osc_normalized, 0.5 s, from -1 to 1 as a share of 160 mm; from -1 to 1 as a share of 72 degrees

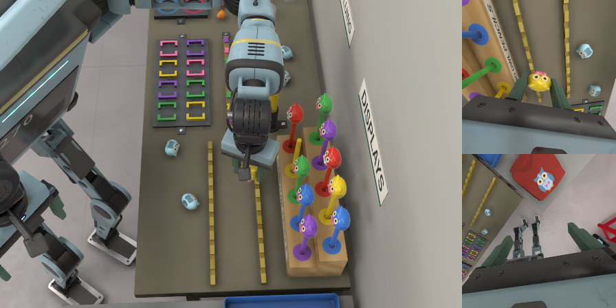R 370 -224 398, 0 0 -100, 0 -100 0, 110. L 500 203 123, 0 0 -100, -98 -20 0, 43. Camera 810 -339 1206, -29 44 -85, 83 56 0

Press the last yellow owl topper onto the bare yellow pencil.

[0.000, 0.000, 0.000, 0.000, 0.000, 0.000, -1.00, 0.179, 0.238, 0.617, -0.001, -0.001, -0.494, 0.27]
